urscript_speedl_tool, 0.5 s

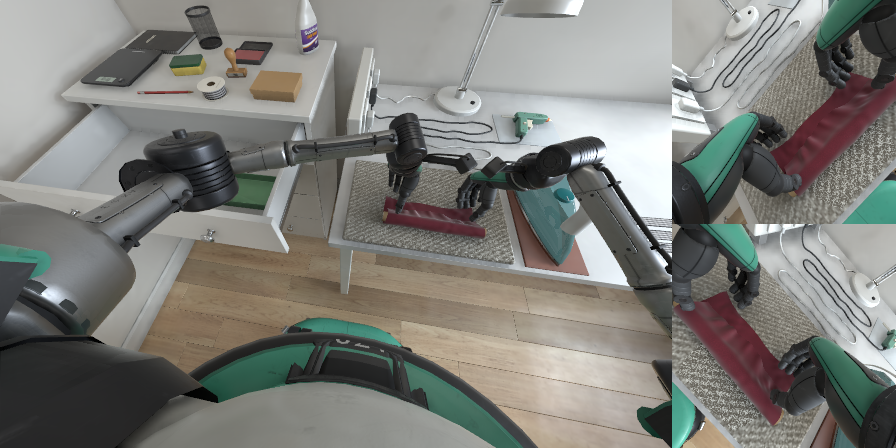R 317 474 301, -5 95 -29, -12 28 95, 32, tips 15 23 124, 21 70 125, 4 69 125, -12 70 122, -28 72 110. L 160 474 334, -6 96 -28, -43 -28 -86, 61, tips 15 -9 124, 21 -86 125, 4 -85 125, -13 -84 122, -29 -85 110. Base. Camera 534, -2 87 49, 100 2 0

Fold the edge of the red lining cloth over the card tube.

speedl(in_tool([0.027, -0.009, -0.039, -0.53, -0.11, 0.02]), a=5) # right
rq_move(171) # right
set_thumb([0.000, 0.004, 0.001]) # right
set_index([0.000, -0.002, 0.000]) # right
set_middle([0.000, 0.000, 0.000]) # right
set_ring([0.000, 0.000, 0.000]) # right
set_little([0.000, 0.000, 0.000]) # right
speedl(in_tool([-0.035, 0.040, -0.062, 0.40, -0.13, -0.01]), a=5) # left
rq_move(89) # left
set_thumb([0.000, -0.002, 0.001]) # left
set_index([0.000, 0.000, 0.000]) # left
set_middle([0.000, 0.000, 0.000]) # left
set_ring([0.000, 0.000, 0.000]) # left
set_little([0.000, 0.000, 0.000]) # left
set_base([0.000, 0.000, 0.000])
